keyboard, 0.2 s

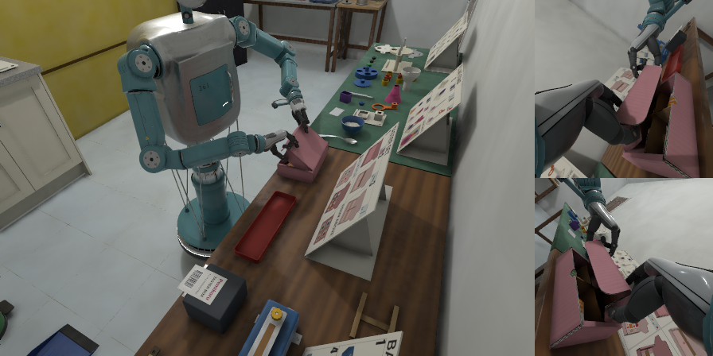R 70 661 924, 60 79 13, 66 -58 47, 28, tips 15 17 124, 15 77 125, 6 44 75. L 134 661 1065, 30 79 -54, -9 59 81, 28, tips 15 -17 124, 15 -77 125, 6 -44 74. Base. Camera 772, -2 65 76, 100 2 0

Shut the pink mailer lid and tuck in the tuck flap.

R> a1 s1 k4 q1 x2 middle 0 0 -1 L> f1 w1 i2 e1 l3 x2
